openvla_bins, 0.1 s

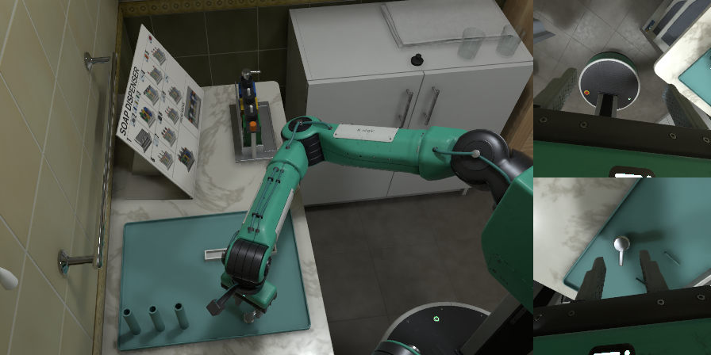R -38 285 1160, -1 61 79, -84 -44 32, 43. L 141 358 752, 0 61 79, -56 -65 50, 110. Base. Camera 1175, 0 -61 -79

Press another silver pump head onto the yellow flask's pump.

128 129 129 128 128 128 101 128 128 128 128 128 128 255 128 128 128
